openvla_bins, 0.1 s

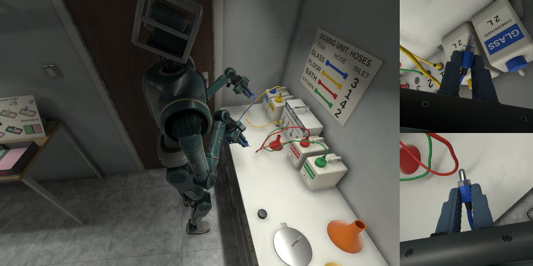R 236 56 980, 62 65 44, -47 76 -45, 14. L 333 -257 1243, 70 55 46, 53 -83 18, 14. Base. Camera 875, -7 -72 -69

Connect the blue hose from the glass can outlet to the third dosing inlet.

143 116 137 125 116 119 0 136 124 124 114 126 113 0 128 128 128
